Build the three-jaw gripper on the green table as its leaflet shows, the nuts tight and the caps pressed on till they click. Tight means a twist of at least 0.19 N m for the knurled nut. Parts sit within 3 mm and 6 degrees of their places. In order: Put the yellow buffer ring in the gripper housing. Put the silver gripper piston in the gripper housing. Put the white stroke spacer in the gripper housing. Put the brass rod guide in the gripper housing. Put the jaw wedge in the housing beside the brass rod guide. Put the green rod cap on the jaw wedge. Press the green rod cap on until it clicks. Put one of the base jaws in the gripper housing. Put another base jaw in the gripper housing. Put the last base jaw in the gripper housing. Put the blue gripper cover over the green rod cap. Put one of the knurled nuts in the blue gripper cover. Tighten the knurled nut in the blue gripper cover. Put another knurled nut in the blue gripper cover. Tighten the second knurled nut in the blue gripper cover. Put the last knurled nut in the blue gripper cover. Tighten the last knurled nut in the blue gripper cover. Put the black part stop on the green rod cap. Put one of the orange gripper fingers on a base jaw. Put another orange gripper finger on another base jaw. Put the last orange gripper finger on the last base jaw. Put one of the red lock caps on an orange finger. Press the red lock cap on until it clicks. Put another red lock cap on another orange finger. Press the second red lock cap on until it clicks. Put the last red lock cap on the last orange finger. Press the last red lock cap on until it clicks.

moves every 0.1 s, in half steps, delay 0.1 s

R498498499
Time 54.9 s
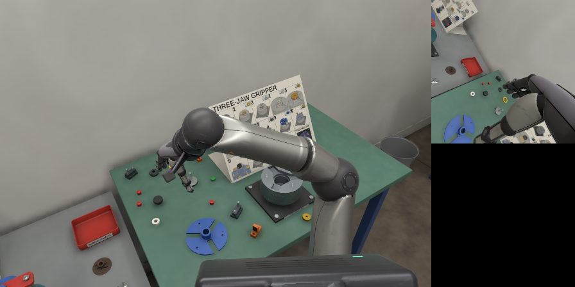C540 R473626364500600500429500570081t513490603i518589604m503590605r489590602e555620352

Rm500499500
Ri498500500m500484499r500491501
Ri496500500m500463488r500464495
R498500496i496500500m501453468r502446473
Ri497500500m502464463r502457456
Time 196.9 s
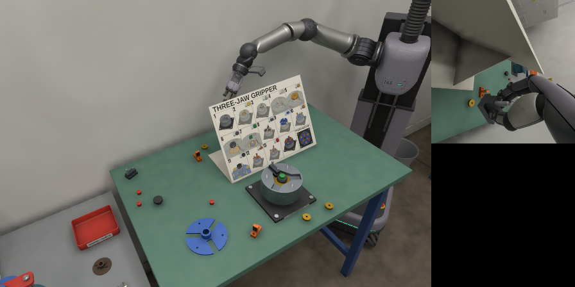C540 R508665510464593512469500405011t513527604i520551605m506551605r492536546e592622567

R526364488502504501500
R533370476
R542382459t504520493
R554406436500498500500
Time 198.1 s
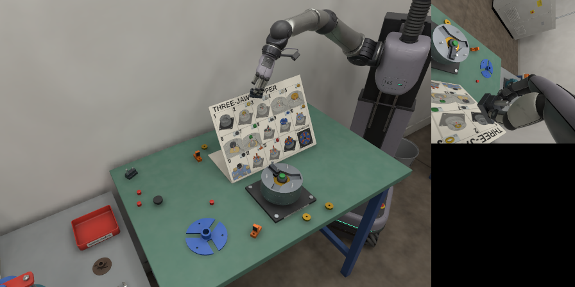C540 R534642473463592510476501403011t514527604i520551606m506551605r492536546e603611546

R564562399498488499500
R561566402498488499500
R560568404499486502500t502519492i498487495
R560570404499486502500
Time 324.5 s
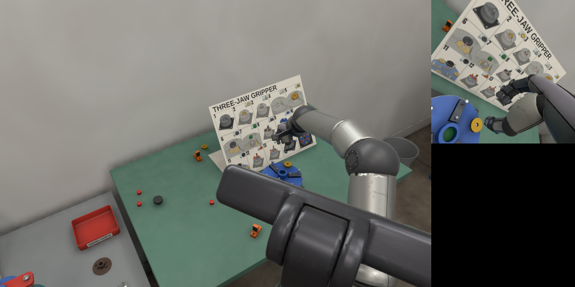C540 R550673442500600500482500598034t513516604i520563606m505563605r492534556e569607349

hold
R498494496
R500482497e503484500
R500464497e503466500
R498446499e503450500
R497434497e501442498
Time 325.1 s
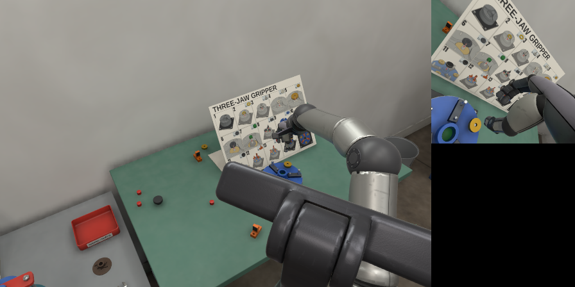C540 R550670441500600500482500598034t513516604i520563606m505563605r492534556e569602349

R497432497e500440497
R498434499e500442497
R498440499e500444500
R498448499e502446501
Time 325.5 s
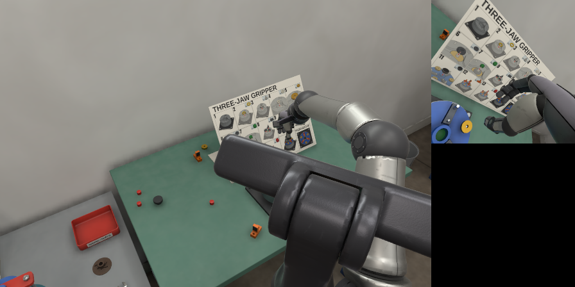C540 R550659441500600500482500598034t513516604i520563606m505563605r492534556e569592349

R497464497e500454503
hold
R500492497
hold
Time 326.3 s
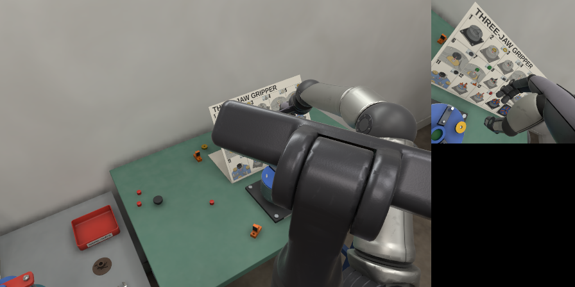C540 R550653441500600500482500598034t513516604i520563606m505563605r492534556e570587349

R510510482500478500500
R525528467500462500500
R537544450500448500500
R545554434500440500500
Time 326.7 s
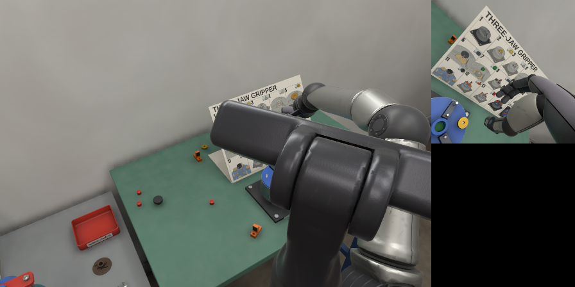C540 R553658437500600500465500594034t513516604i520563606m505563605r492534556e580589348

R550556422500436500500
R553556412500434500500
R553556406500434500500
R551556405500434500500
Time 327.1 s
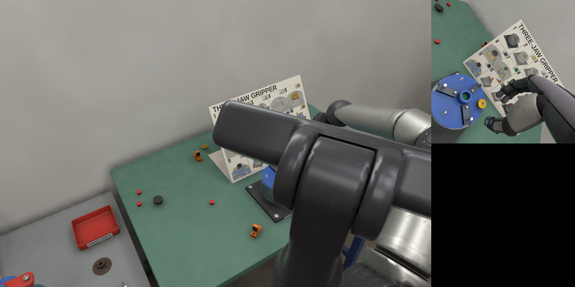C540 R562667424500600500433500574034t513516604i520563606m505562605r492534556e600598341

R546558408500434500500
R537562416500434500500
R528568427500434500500
R515576439499434502500
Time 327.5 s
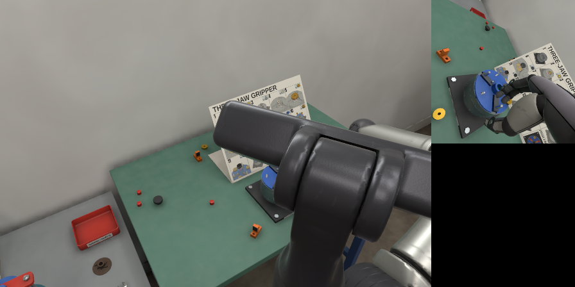C540 R570678410500600501410500545034t513516604i520563606m505562605r492534556e613610335

R503582453499434502500
R491592464500434500500
R483598473500436500500
R480602480500440500500
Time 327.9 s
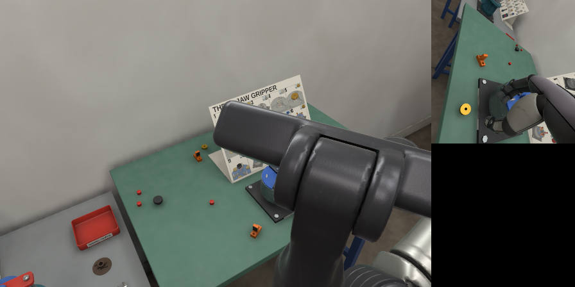C540 R569692403500600500400500508034t513516604i520563606m505562605r492534556e612618340

R478598486500448500500
R481582492500464500500
R485562496500478500500
R493536496
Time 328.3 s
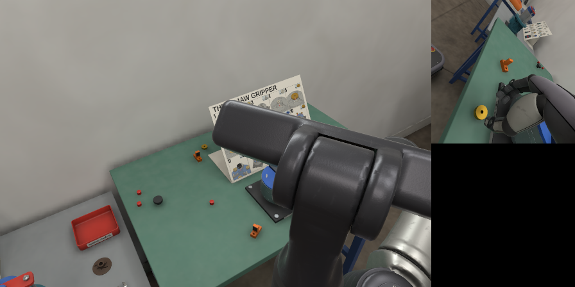C540 R567707402500600500401500484034t513516604i520563606m505562605r492534556e605624348

hold
R498504499501498498500
R498500499
hold
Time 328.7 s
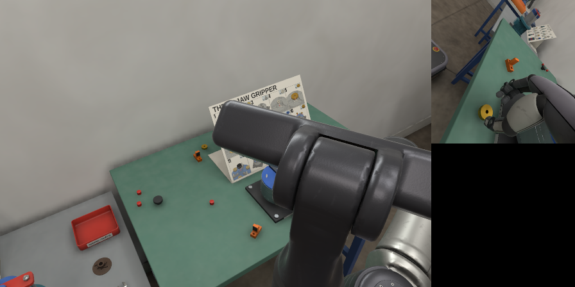C540 R566709401500600500402500482034t513516604i520563606m505562605r492534556e604625349

hold
R498510499
R500522500
R500530500
R499530502
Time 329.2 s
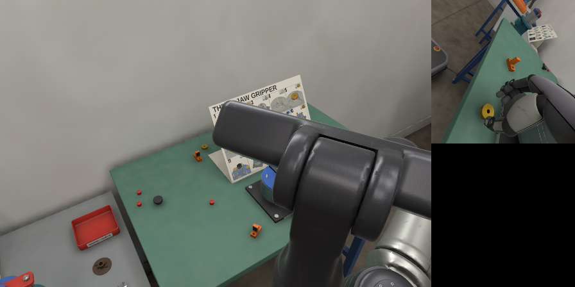C540 R566712402500600500402500482034t513516604i520563606m505562605r492534556e603626350

R497526500
R498522499
R498516499
R500512497
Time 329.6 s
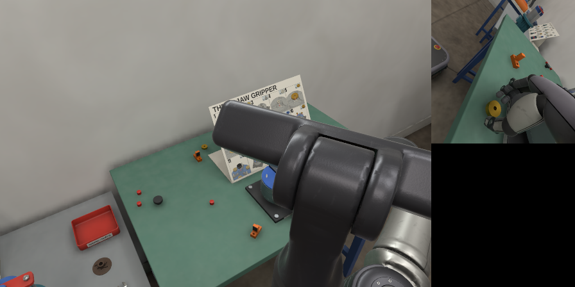C540 R566716402500600500402500482034t513516604i520563606m505562605r492534556e602629352

R498506499
hold
hold
Rt500504500i500494499m500496500
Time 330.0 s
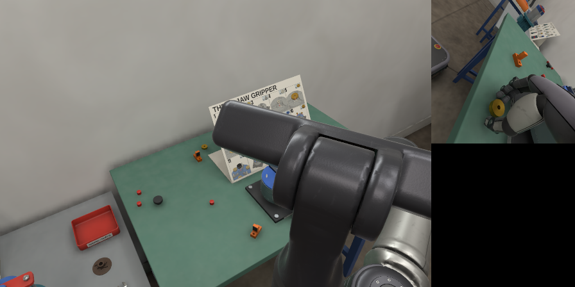C540 R566718402500600500402500482034t513516604i520563606m505562605r492534556e602629352

Ri500493499m500495500
Rt500504500i500494500m500495500
Rt500504500i500496500m500495500
Rt500504500i500496500m500495500
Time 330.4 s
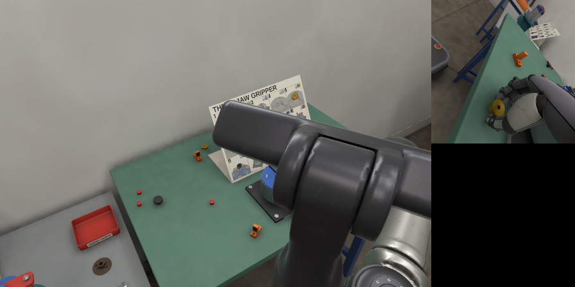C540 R566718402500600500402500482024t513520604i520556605m505557605r492534556e602629352

Rt500504500i500495500m500495500
Rt500499500i500495500m500500499
Rt500504499i499499499m500498499
Rt501512497i499496498m500495498r500500498
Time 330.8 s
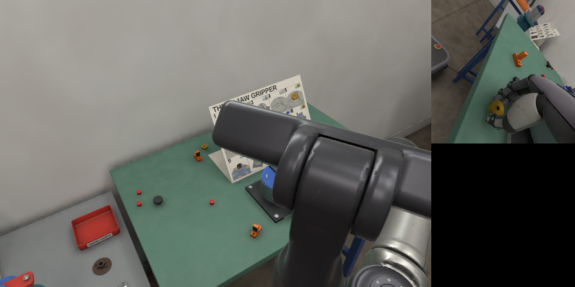C540 R566718402500600500402500482021t513520605i520553606m505555605r492534556e602629352

Rt501515496m500494498
Ri499495499r500500497
R498492499i499494499m500493498
R498486499i499493498r500500498
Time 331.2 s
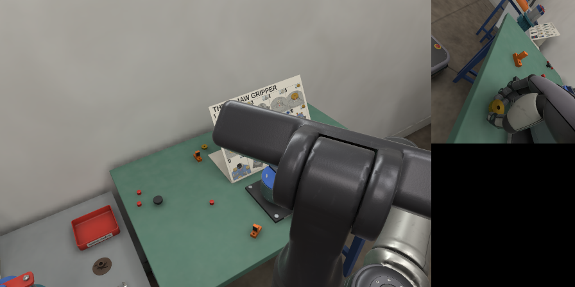C540 R566717402500600500402500482019t513523604i520554605m505554605r492534553e602629352

R498476499r500500498
R498468496
R498466496t501514497m499492497r500500498
R498468496r500500498
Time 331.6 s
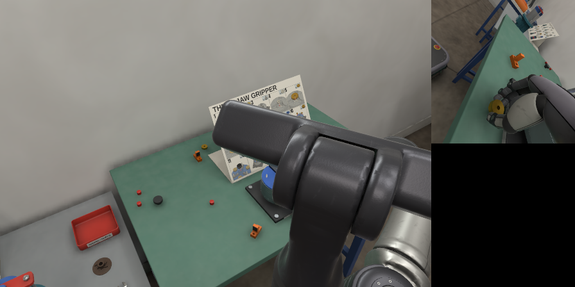C540 R566713402500600500402500482019t513522604i520553605m505554605r492534551e603627350

R498478499t501514496r500500498
Rr500500498
hold
R498496499t501515496r500501499
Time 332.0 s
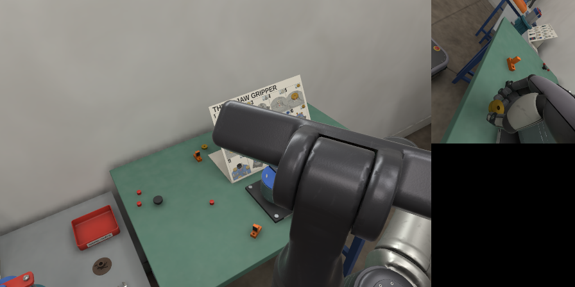C540 R566711402500600500402500482018t513523604i520553605m505554605r492534548e604625350

Ri498493498
hold
R498486499t501516495m500492496r499501499
R498468499502500501500i499492497m500491496
R497438497502502501500t501517495
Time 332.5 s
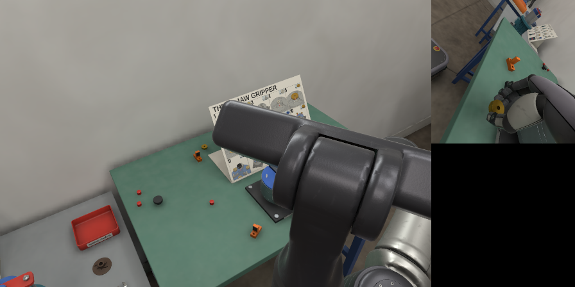C540 R566709402500600500402500482018t513523604i520553605m505554605r491536547e604624349

R497408495502504501500
R492388506503508500500
R486384522504514501500
R471396546504518501500
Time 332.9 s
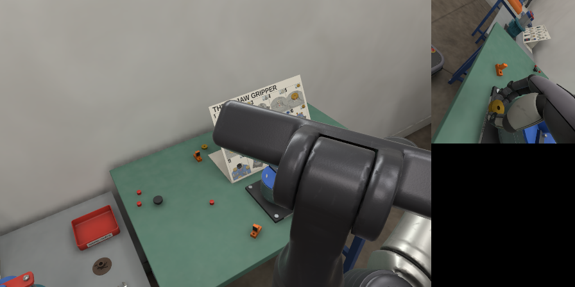C540 R566693403499600502401500486018t513523604i520553605m505554605r491536547e607617345

R456416568504520501500
R445450574504520498500
R443492567504516498500
R456524546503512500500
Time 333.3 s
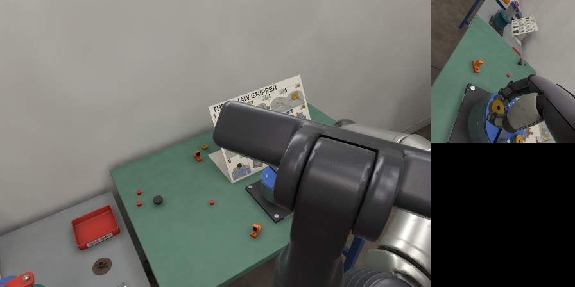C540 R558683414500600504400500497018t513523604i520553605m505554605r491536547e600613350

R474540525
R488536508
Rt500518495
hold
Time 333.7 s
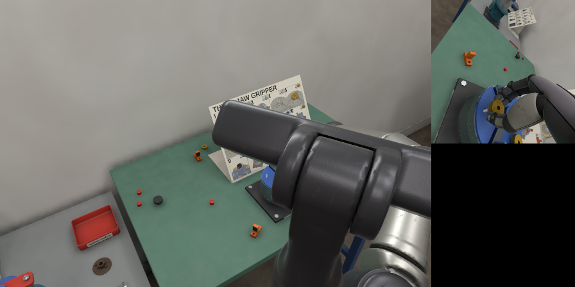C540 R555689418500600505400500500018t513523604i520553605m505554605r491536547e597616353

hold
hold
hold
Re507510498
Re515522494
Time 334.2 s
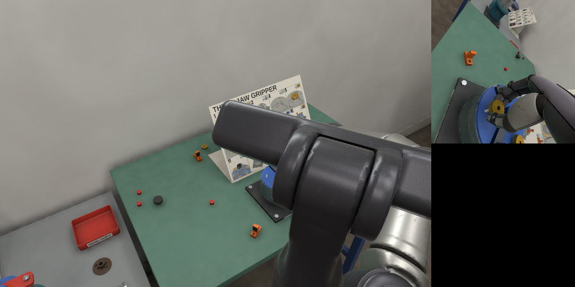C540 R555689418500600505400500500018t512523604i520553605m505554605r491536547e597617353

Re519530493
R498498499e521534491
Re518536494
Re519542493
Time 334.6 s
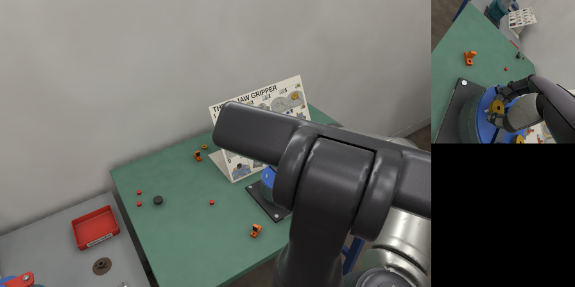C540 R555689418500600505400500500018t512523604i520553605m505554605r491536547e600622352

Re518540491
Re515544494
Re513538490
hold
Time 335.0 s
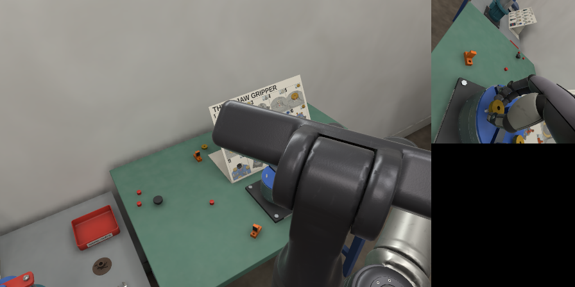C540 R555689418500600505400500500018t512523604i520553605m505554605r491536547e603629351

hold
hold
hold
hold
R500500497
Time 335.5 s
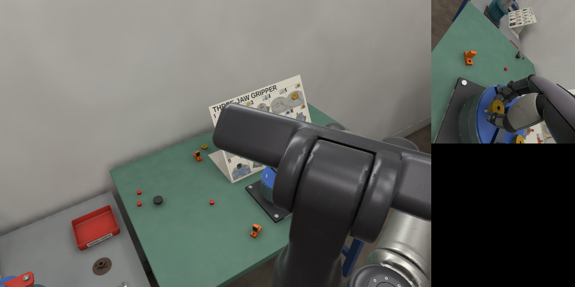C540 R555689418500600505400500500018t512523604i520553605m505554605r491536547e603630351

R501502496
R501504496
R500504497
R500506497
R498506499
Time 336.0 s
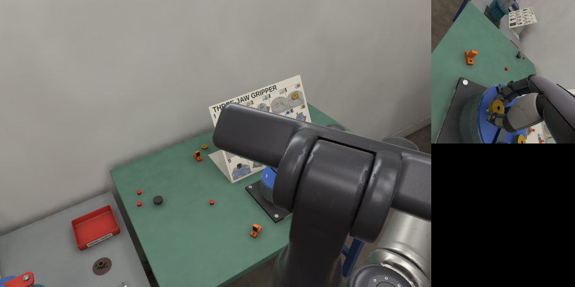C540 R555690417500600505400500500018t512523604i520553605m505554605r491536547e603630351

R498508499
R498508499
hold
R497506497
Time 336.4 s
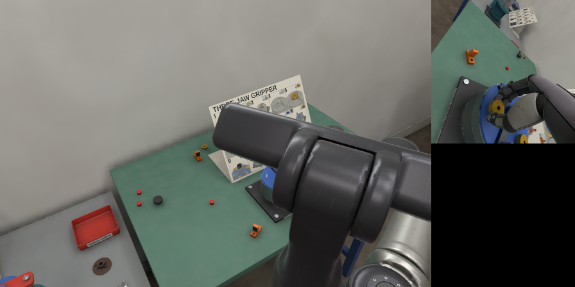C540 R555692417500600505400500500018t512523604i520553605m505554605r491536547e603631351

hold
R498504499
R500500497
hold
hold
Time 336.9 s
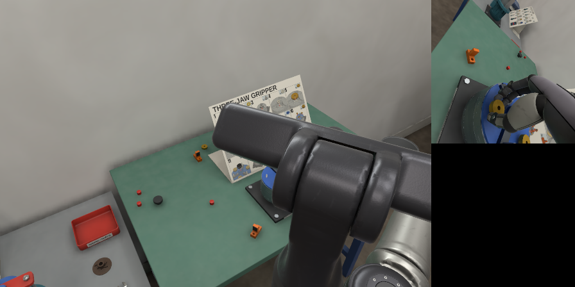C540 R555692417500600505400500500018t512523604i520553605m505554605r491536547e603631351

R500498497494546500500
R501498498492590501500
R501496498492614501500
R500498497496614502500t503516495i498493498m500490495e533456460
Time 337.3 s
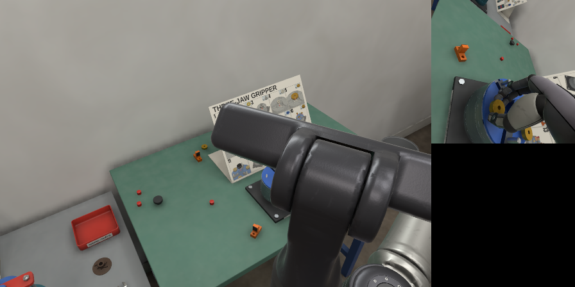C540 R555692417502600501407501537018t511524604i520554605m505555605r491536547e608628347

R498498496499606504500e515436473
R498498496502596504500
R500498494502586504500
R500498494502582501500
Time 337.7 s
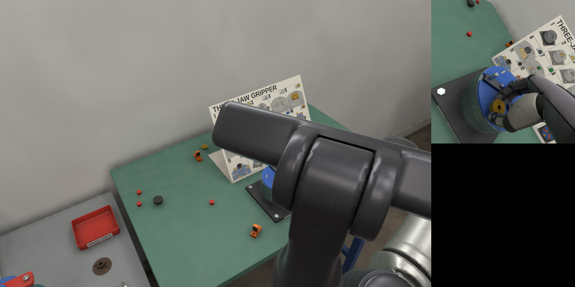C540 R555692417501600500441500581018t512524604i520554605m505555605r491536547e608618344

R500498494500586500500
R500498497500596500500t502514496i499490498m500488496
R500498497501608498500
R500496497503622500500
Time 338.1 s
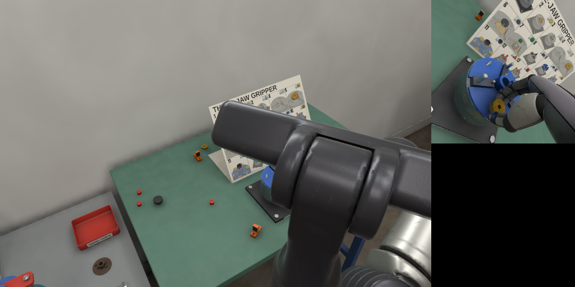C540 R555692417500600499490501599018t512525604i520555606m505556605r491536547e604613346

R500498497504632498500e429490553
R500498497501640498500
R498498496501644498500
R498498496500646497500e399514559
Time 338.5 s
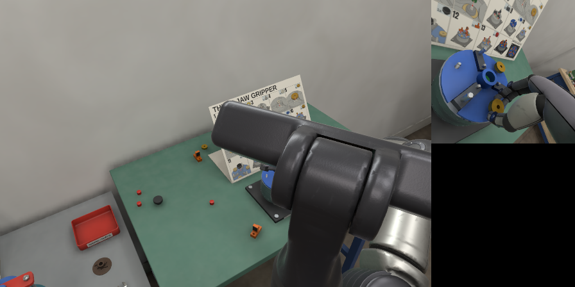C540 R555692418499600499562501578018t514523605i520554606m505554605r491536547e591611355

R498498496500644497500
R498498496500644497500
R497498495501642498500t500517494i498492497m500492496e414544537
R497498495501642498500
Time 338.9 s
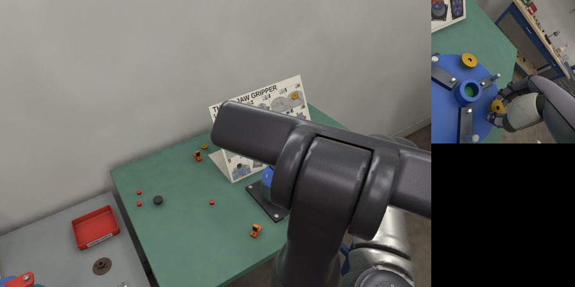C540 R555692418500600500600500507018t513522605i520553606m505553605r491536547e575616363

R497498495500634500500
R497498495500596500500
R497496495500552500500
R497496495500520500500
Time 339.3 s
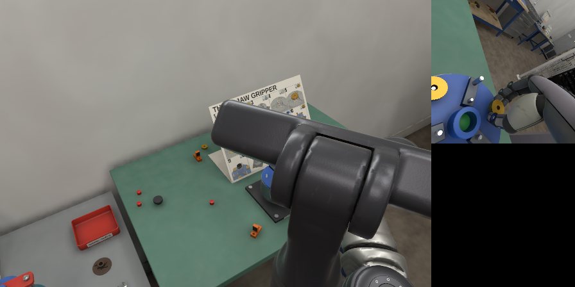C540 R555693418500600500586500448018t513522604i520553605m505554605r491536547e566623366

hold
hold
hold
R498496496500500500500
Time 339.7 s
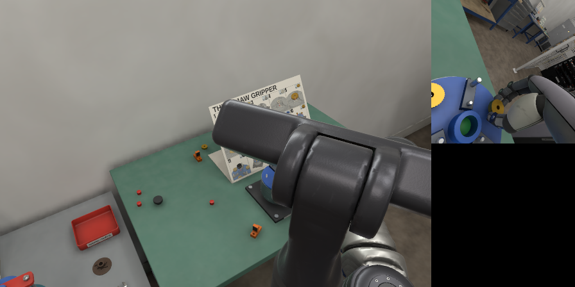C540 R555693418500600500584500446018t513522604i520553605m505553604r491536547e565624366

hold
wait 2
R498496496500496500500t500510498i499495499m500495499
R497496497500494500500t500502500i500499500m500499500
R497496497500490500500t500499500i500501500m500501500
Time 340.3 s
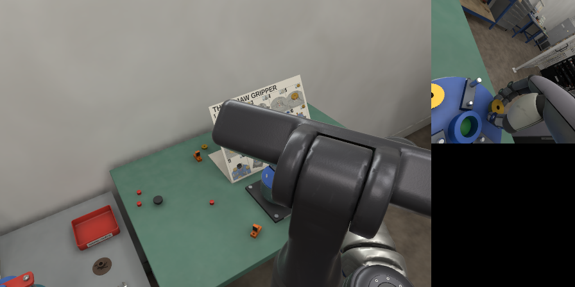C540 R555693418500600499584500445019t513522604i520554606m506554605r491536547e565624366

R497498497500480500500t500498500i500502500m500502500
R498498499502442501500t499497499i500503499m500503499
R498498499502398501500e551450483
R500496497502366501500t500499500i500502500m500502500
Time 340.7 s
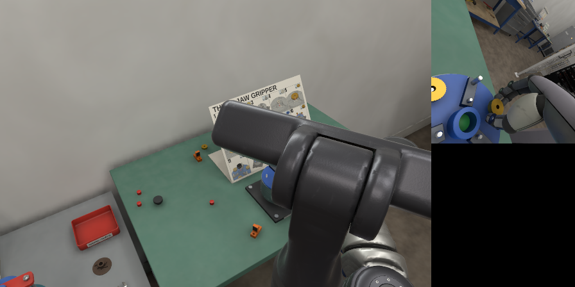C540 R555693418500600500592500462025t513519604i520557605m506557605r491536547e568620365

R498496496500354500500i500503500r500500501e584444466
R498496496500350500500m500502500r500499504
R495498496500350500500t499500500m500501500r501498505
R495498493500348500500m500501500r501498506e604478444
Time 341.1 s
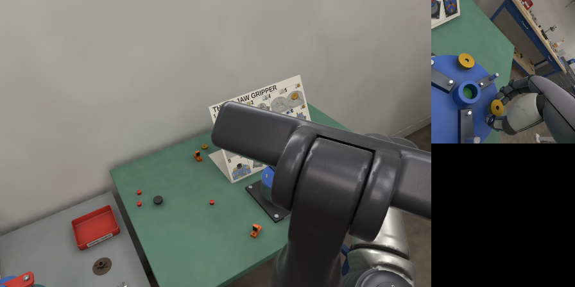C540 R555692418500600500591500542028t513519604i520559605m506559605r491535549e582611359

R495498493500348500500e610496438
R495498493500348500500r500500503e608508434
R497498495502354501500e595516436
R498498496502378501500
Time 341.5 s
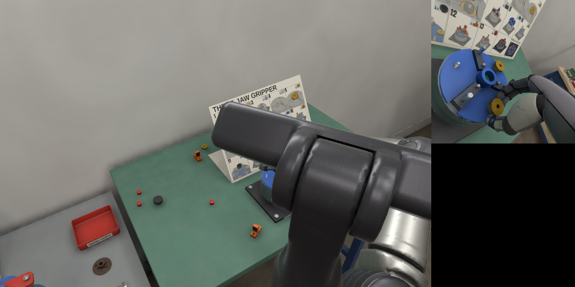C540 R555692417500600499526501597028t513519604i520560605m506559605r492534554e599611349

R498498499502404501500r500500501e527488471
R498498499502424501500e496468489
R497496500502434501500
R500496500503438500500
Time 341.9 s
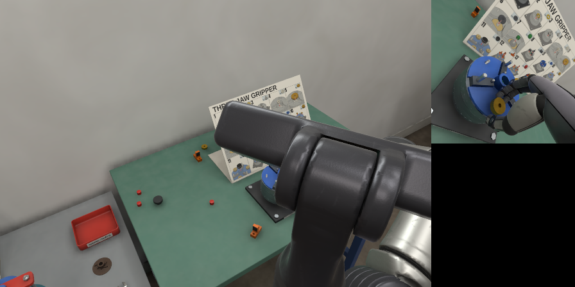C540 R555693417500600499470501595029t512519604i520560605m505560605r492534555e602608346

R500496503503436500500m500499500
R500498500503434500500
R501498498500432500500
R500498497500432500500
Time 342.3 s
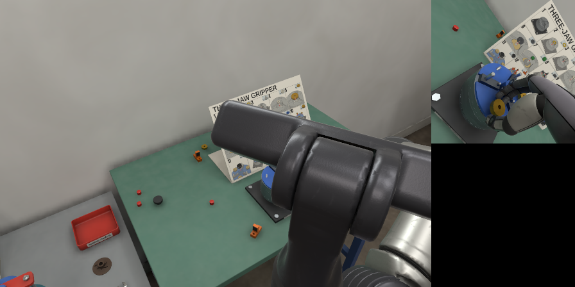C540 R555693417500600500438500579028t512519604i520560605m505559605r492534555e607615345

R498498499500418500500m500501501
R498498499500402500500
R498498499502384501500
R498496499500368503500
